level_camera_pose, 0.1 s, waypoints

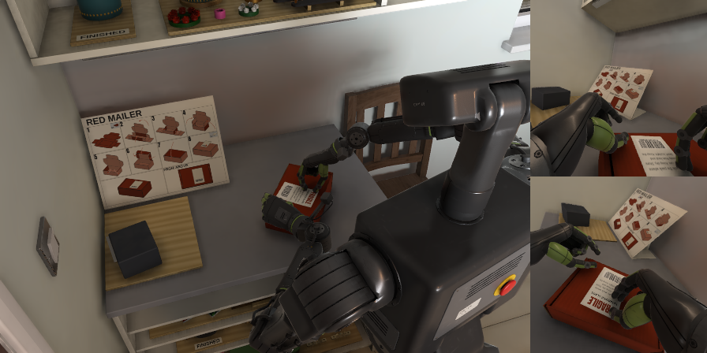R 108 918 979, -16 95 -26, -92 -5 40, 16, tips 15 32 124, 24 62 125, 7 65 127, -10 40 66, -21 39 59. L -3 906 922, -13 50 86, 88 45 -13, 10, tips 15 -29 125, 15 -65 126, 6 -44 74, -10 -40 66, -21 -39 60. Base. Camera 1794, -2 66 75, 100 3 0
R527729495484595474408495540016t500500500i500500500m500500500r500500500l500500500 L499726481487550586588545487010t500500500i500500500m500500500r500500500l500500500 B500500500

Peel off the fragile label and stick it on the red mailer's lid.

R528732494486595473408498539021m500506504r500501499l499500500 L499726481488550586588546486011m500500499r500500499
